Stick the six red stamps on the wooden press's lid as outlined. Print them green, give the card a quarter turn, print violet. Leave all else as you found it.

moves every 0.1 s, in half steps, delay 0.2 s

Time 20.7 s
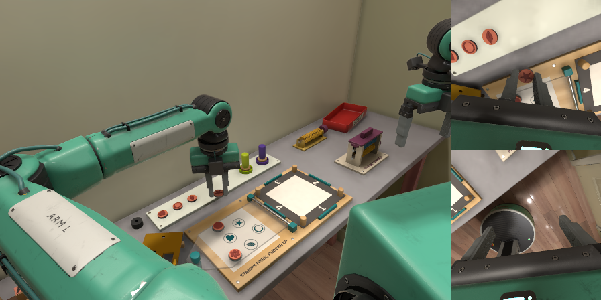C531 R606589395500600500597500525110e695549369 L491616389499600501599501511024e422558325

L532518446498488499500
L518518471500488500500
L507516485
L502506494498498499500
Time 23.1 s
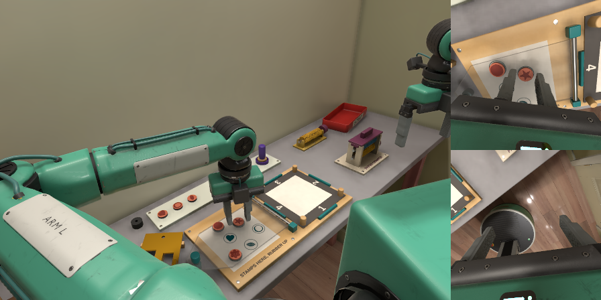C531 R606589395500600500597500525110e695549369 L499620375500600500598500520032e421559324

L431490563500536500500e495492491
L420498570500536500500
L419498571502538501500
L423504569502538501500
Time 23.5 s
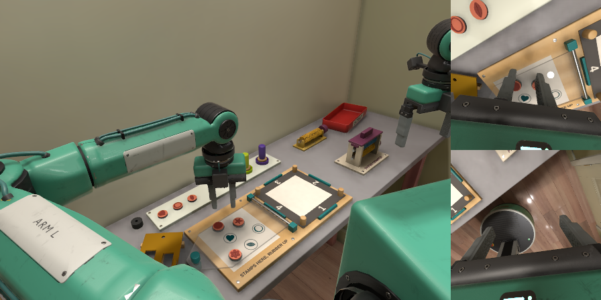C531 R606589395500600500597500525110e695549369 L490616384500600500600500497032e420558322

L430510564502538501500
L453522544499536502500
L474528523500534503500
L489520507502522501500
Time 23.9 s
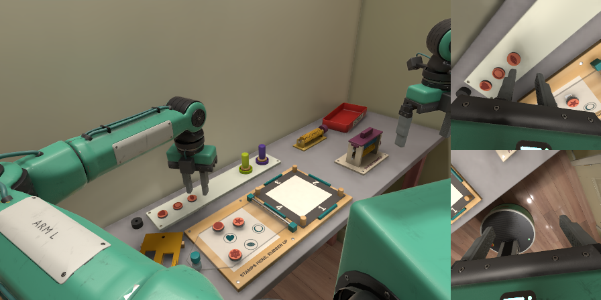C531 R606589395500600500597500525110e695549369 L472618401501600500594500467032e420560323

L497506500
hold
hold
hold
